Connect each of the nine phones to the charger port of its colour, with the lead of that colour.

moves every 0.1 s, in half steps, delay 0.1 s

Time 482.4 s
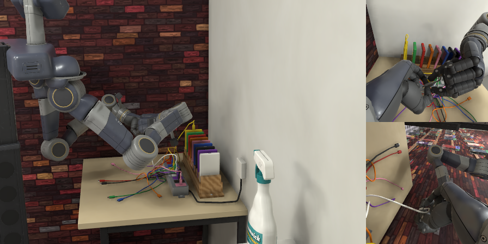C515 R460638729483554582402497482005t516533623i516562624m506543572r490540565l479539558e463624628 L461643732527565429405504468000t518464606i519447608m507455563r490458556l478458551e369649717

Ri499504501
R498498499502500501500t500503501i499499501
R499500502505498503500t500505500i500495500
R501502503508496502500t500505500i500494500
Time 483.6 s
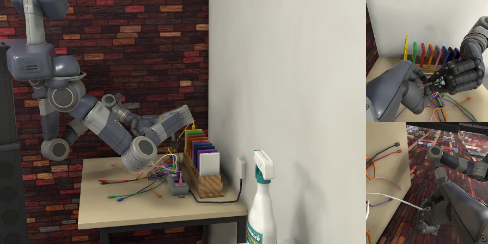C515 R460638729480550584402496480000t515537625i516557627m506543574r490540566l479539560e462625628 L461643732527565429405504468000t517464606i519446608m507455563r490458556l478458551e369649717

Rt500506498i501492497r500500499l500500499
Rt500512496i502487496m500500498r500500497l500500498
Rt501516494i503483494m500500497l501500497 Lt502493497r500499500
Rt501516495r500500497 Lt501497499i501503498
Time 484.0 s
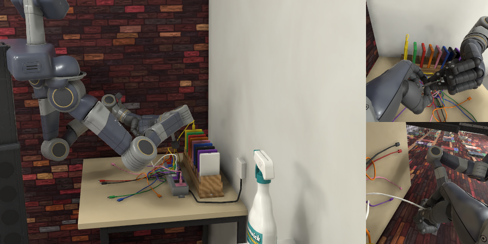C515 R460638729481550584402496480000t515537625i516554626m506543574r490540565l479539559e462625628 L461643732527565429406504468000t517464606i519446608m507455563r490458556l478458551e369649717

Rm500500497r500500497l501501497 Lt500501500i500499500r500501500
Rm500500497r500500497 Lt500502500i500498500r500501500
Lt500504500i499497500
Rm501500497r500500497l500500498 Lt500505500i499496500
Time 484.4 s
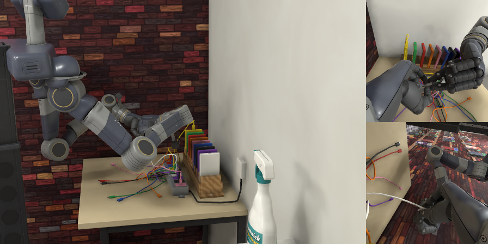C515 R460638729481550584402496480000t516538625i519554627m506543570r490540561l479540555e462625628 L461643732527565429406504468000t517464606i519445608m507455563r490458556l478458551e369649717

Lt501507501i499492500m500501504r500501502l500501502
Rm500500497r500501497l500500498 Lt501507501i499492500m500500506r500501506l500501503
Lt502506501i499492500m500500506l500501503
Rm500500497l500501498 Li500498500m500500506l501501506
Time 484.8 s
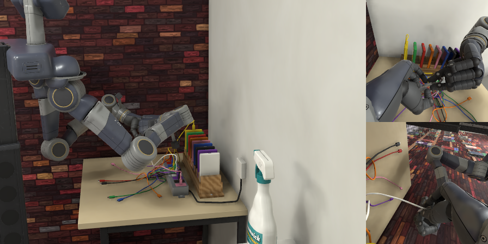C515 R460638729481550584402496480000t514538625i519554627m507544567r490540559l479540553e462625628 L461643732527565429406504468009t516470606i518438608m507456566r490459559l478459553e369649717

Rm500501498r499501498 Lt501500501i500501500m500501505r500500502
Lt500497500m500501504r500500502
Lt500496500r500500502
Rm500501499r500502499l500501499 Lt500496499i500501500r500500502
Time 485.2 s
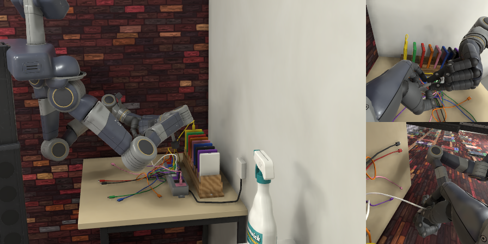C515 R461638729481550584402496480000t514538625i519554626m506544564r490542556l478541551e462625628 L461643732527565429405504468011t518473607i518436608m507457573r490459563l479460559e369649717

Lt500496499r500500502
Lt500495499l500501501
L497502501
L498502504
L498502504t501496499
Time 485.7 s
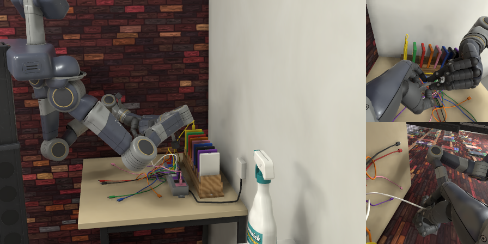C515 R461638729481550584402496480000t514538625i519553626m506545563r490543556l478542551e462625628 L460643732527565429405504468009t517470607i518436608m507457574r490459566l479461560e369649718

L496502503t501498499
hold
Lt500500499
L498498499t500502501
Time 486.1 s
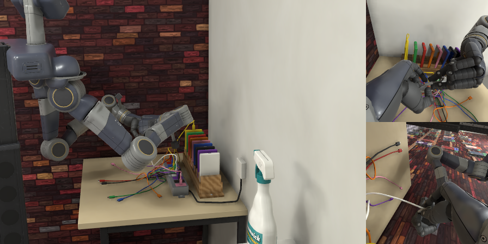C515 R460638729481550584402496480000t514538625i519553626m506545563r490543556l478542551e462625628 L460644733527565429405504468005t518466606i518437608m507457574r490459566l479461560e369650718

Lt499501501i500502500
L501498498t500497501i501505500
R498498499 L503500499t500496500
L503500499t500496500i500505500
Li500505500
